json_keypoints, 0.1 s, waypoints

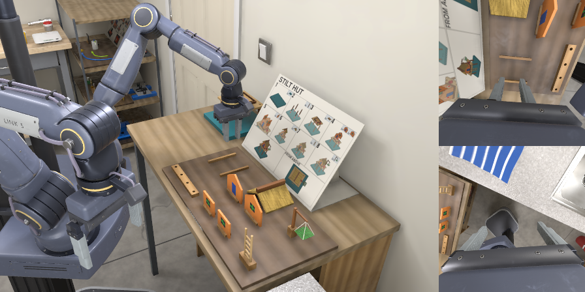R 290 -403 303, 0 0 -100, -50 -87 0, 110. L 484 238 135, 1 1 -100, -86 -51 -1, 32. Base. Camera 511 -907 827, -5 84 -54, 100 6 0
{"right": {"points": [289.6, -402.8, 423.1, 322.4, -346.8, 303.0, 257.2, -459.3, 303.1]}, "left": {"points": [482.9, 237.0, 254.9, 461.3, 224.7, 134.7, 505.9, 251.2, 135.1]}, "base": [0.0, 0.0, 0.000]}

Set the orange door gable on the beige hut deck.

{"right": {"points": [290.0, -402.2, 423.3, 322.2, -346.0, 303.2, 258.0, -459.0, 303.4]}, "left": {"points": [489.1, 162.1, 248.8, 466.8, 148.7, 128.8, 511.2, 175.7, 128.8]}, "base": [0.0, -0.1, -0.001]}
